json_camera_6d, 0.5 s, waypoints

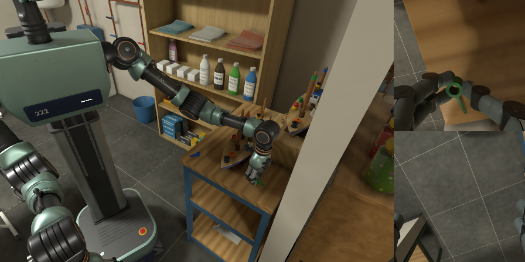R -246 382 548, 0 79 62, 84 -33 43, 126, tips 0 -75 146, 12 74 147, -12 74 147. L 237 191 923, -2 79 61, 80 -35 48, 7, tips 0 10 145, 12 -13 146, -12 -15 146. Base. Camera 785, 0 -79 -62
{"right": {"position": [-0.246, 0.382, 0.548], "rotation": [-0.542, -0.520, 0.660, 0.840, -0.335, 0.426], "gripper": 0.126, "thumb": [0.000, -0.075, 0.146], "index": [0.012, 0.074, 0.147], "middle": [-0.012, 0.074, 0.147]}, "left": {"position": [0.237, 0.191, 0.923], "rotation": [-0.594, -0.499, 0.631, 0.804, -0.351, 0.479], "gripper": 0.007, "thumb": [0.000, 0.010, 0.145], "index": [0.012, -0.013, 0.146], "middle": [-0.012, -0.015, 0.146]}, "base": [0.000, 0.000, 0.000]}

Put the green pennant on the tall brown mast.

{"right": {"position": [-0.246, 0.383, 0.548], "rotation": [-0.542, -0.519, 0.661, 0.840, -0.335, 0.426], "gripper": 0.126, "thumb": [0.000, -0.075, 0.146], "index": [0.012, 0.074, 0.147], "middle": [-0.012, 0.074, 0.147]}, "left": {"position": [0.220, 0.157, 0.865], "rotation": [-0.943, -0.210, 0.259, 0.333, -0.580, 0.744], "gripper": 0.000, "thumb": [0.000, -0.005, 0.137], "index": [0.012, 0.000, 0.142], "middle": [-0.012, -0.003, 0.141]}, "base": [0.000, 0.000, 0.000]}
